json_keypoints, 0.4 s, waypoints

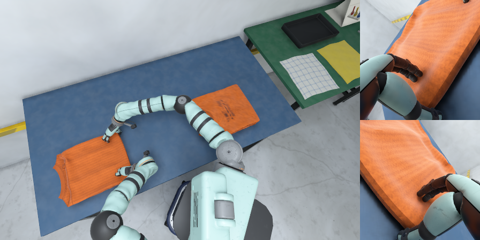R 670 -139 819, 4 8 -100, 44 89 9, 63, tips 12 2 104, 18 77 105, 4 77 105. L 506 -7 822, 9 5 -99, -86 -50 -10, 62, tips 12 -2 104, 18 -77 105, 3 -77 105. Base. Camera 260 42 1821, 12 -39 -91, -91 -41 6
{"right": {"points": [665.0, -148.5, 938.2, 651.8, -176.1, 815.0, 688.5, -102.3, 822.3], "thumb": [12.3, 1.8, 104.4], "index": [18.1, 76.8, 105.4], "middle": [3.6, 77.4, 105.4]}, "left": {"points": [495.6, -12.9, 941.2, 470.8, -27.6, 817.6, 541.4, 13.9, 825.9], "thumb": [12.3, -2.0, 104.5], "index": [17.7, -77.0, 105.2], "middle": [3.3, -76.9, 105.0]}, "base": [0.0, 0.0, 0.000]}

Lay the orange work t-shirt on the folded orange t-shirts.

{"right": {"points": [665.2, -148.6, 932.1, 652.0, -176.2, 808.9, 688.3, -101.7, 816.4], "thumb": [12.4, 1.7, 104.4], "index": [17.1, 77.8, 105.4], "middle": [3.8, 77.5, 105.6]}, "left": {"points": [495.9, -12.9, 936.6, 470.8, -27.7, 813.0, 541.8, 13.9, 821.3], "thumb": [12.3, -1.8, 104.4], "index": [17.6, -76.8, 105.2], "middle": [3.3, -77.2, 105.0]}}
